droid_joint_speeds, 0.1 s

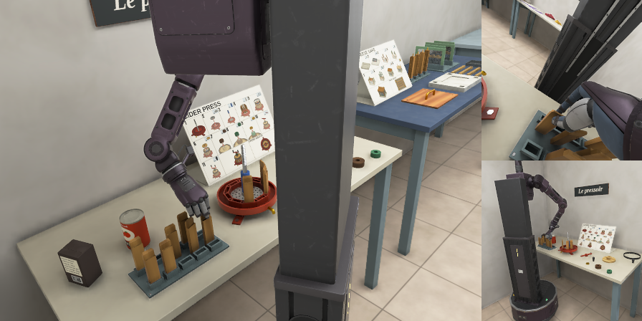R joints 43 35 -110 77 99 -58 -113, 211 -163 104, -13 -13 -98, -86 50 5, 0, tips 13 30 105, 14 45 106, 5 36 62, -8 34 55, -18 33 50. Torso joints 868. Base. Camera -186 537 670, 33 -82 -47, -94 -34 -8

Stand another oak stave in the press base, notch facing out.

[0.00, 0.00, 0.00, 0.00, 0.00, 0.00, 0.00, 1.00, 0.000, 0.000, 0.000, 0.000, -0.012, -0.002, 0.000, 0.000, 0.000, 0.000, 0.000, 0.000, 0.000, 0.000, 0.000, 0.000, 0.000, 0.000, 0.00]
